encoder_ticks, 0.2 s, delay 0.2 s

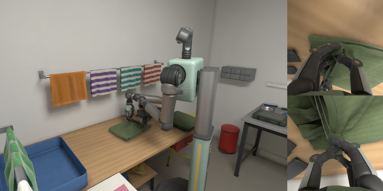R joints 23 -7 -17 76 6 -100 -49, 575 -84 839, -1 0 -100, 47 88 0, 0, tips 0 2 140, 23 -3 142, 0 16 149, -23 -7 140. L joints 2 -6 -36 100 11 -103 -67, 403 -43 841, -2 -12 -99, 4 99 -12, 0, tips 0 2 140, 23 3 141, 0 -14 146, -23 -6 144. Torso joints 835. Base. Camera -259 1199 1550, 45 -84 -30, -88 -47 1
2308,1974,1859,2910,2112,911,1485,0,0,2,140,23,-3,142,0,16,149,-23,-7,140,2076,1976,1636,3185,2176,882,1288,0,0,2,140,23,3,141,0,-14,146,-23,-6,144,835,0,0,2048

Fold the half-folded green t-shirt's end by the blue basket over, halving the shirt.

2320,1987,1850,2882,2110,917,1490,0,0,17,130,23,-7,139,0,-9,139,-23,-7,140,2074,1977,1616,3165,2178,909,1304,0,0,-14,130,23,3,140,0,4,139,-23,3,140,835,0,0,2048
